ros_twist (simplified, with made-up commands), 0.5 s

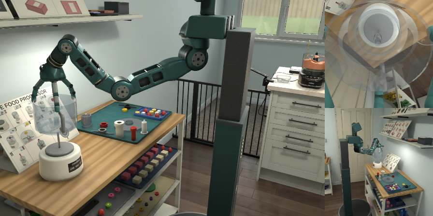R 538 357 313, 2 0 -100, -96 -27 -2, 148, tips 0 -89 149, 74 43 150, -76 44 149. Base. Camera -258 1192 699, 35 -87 -35, -93 -38 2

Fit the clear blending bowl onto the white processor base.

twist: {linear: {x: -0.012, y: 0.029, z: -0.006}, angular: {x: 0.01, y: -0.01, z: 0.05}}
gripper: {position: 0.144}
thumb: {thumb_x: 0.000, thumb_y: 0.000, thumb_z: 0.000}
index: {index_x: 0.000, index_y: 0.000, index_z: 0.000}
middle: {middle_x: 0.000, middle_y: 0.002, middle_z: 0.000}
cmd_vel: {linear: {x: 0.000, y: 0.000}, angular: {z: 0.000}}
